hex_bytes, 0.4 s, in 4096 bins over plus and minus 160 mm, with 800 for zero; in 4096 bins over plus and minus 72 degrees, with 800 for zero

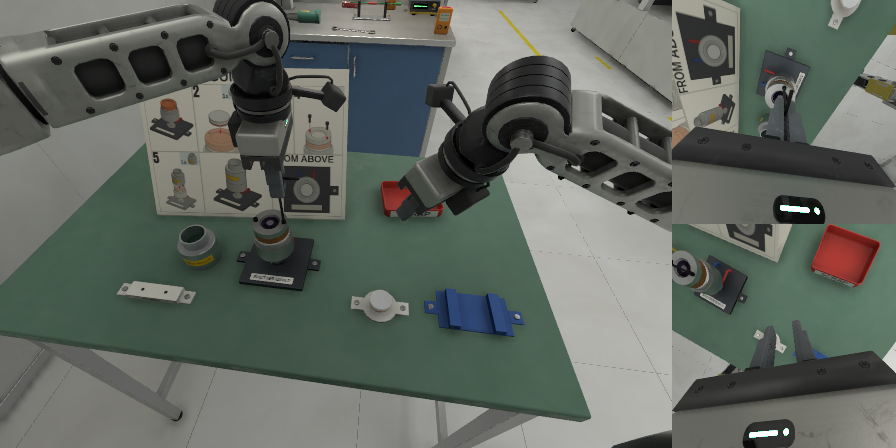R 114 312 325, -23 91 36, 83 -1 55, 24. L -88 301 356, -1 100 0, -4 0 -100, 3. Base. Head -12 47. Camera 494, 0 73 68, 100 0 0

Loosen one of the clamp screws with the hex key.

800800800800800800C788068057FE7EF7FE24CFFF800800800800800
